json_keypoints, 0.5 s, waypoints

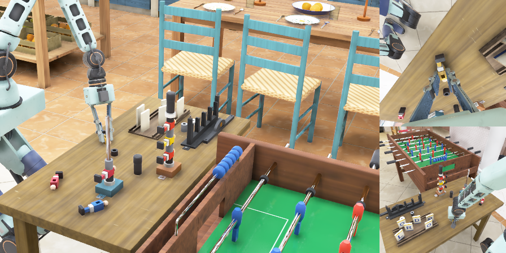R 375 127 27, 26 -22 -94, 62 79 -1, 20. Base. Camera 1251 -1414 931, -30 85 -44, 93 36 4
{"arm": {"points": [343.8, 153.2, 139.6, 362.6, 111.4, 26.9, 387.1, 142.6, 26.4]}, "base": [0.0, 0.0, 0.000]}

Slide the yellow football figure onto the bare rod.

{"arm": {"points": [405.8, 84.9, 243.9, 407.6, 74.2, 123.9, 410.8, 93.9, 123.9]}, "base": [0.1, -0.1, 0.000]}
